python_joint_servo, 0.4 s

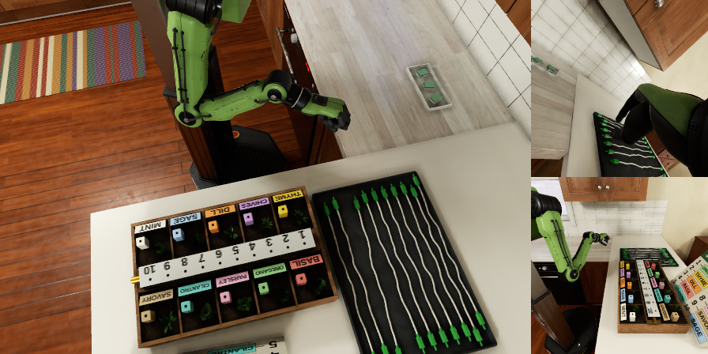R joints -13 13 137 -57 4, 461 -205 1096, 49 -12 -86, 87 9 48, 6, tips 15 31 124, 16 61 125, 6 43 74, -10 40 66. Torso joints 875. Base. Camera 429 -792 1934, -14 41 -90, 96 28 -2
arm.servo_j([-0.232, 0.233, 2.388, -1.001, 0.079])
arm.gripper.move(0.006)
arm.move_thumb(0.015, 0.031, 0.124)
arm.move_index(0.016, 0.061, 0.125)
arm.move_middle(0.006, 0.043, 0.074)
arm.move_ring(-0.010, 0.040, 0.066)
torso.move(0.875)
base.move(0.000, 0.000, 0.000)

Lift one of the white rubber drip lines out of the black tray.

arm.servo_j([-0.207, 0.278, 2.324, -0.997, 0.069])
arm.move_index(0.016, 0.062, 0.125)
arm.move_middle(0.006, 0.043, 0.075)
base.move(0.000, 0.000, 0.001)
